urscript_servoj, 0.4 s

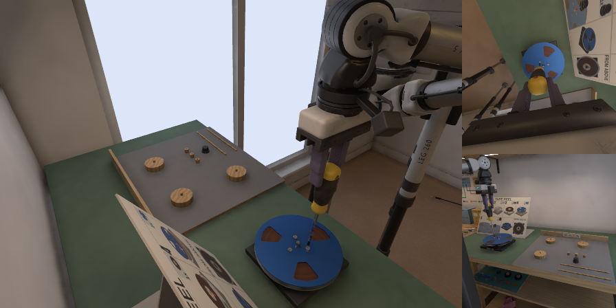R joints -59 117 73 98 60 102 -116, 695 22 242, -1 0 -100, 94 -35 -1, 31. Torso joints 548. Camera 1074 124 520, -66 -52 -55, -61 79 -1
servoj([-1.0261, 2.0341, 1.2742, 1.7161, 1.0552, 1.7730, -2.0302])
rq_move(183)
set_torso([0.548])

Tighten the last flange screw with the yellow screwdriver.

servoj([-1.0346, 2.0420, 1.2934, 1.7330, 1.0474, 1.7414, -2.3635])
rq_move(205)
set_torso([0.549])
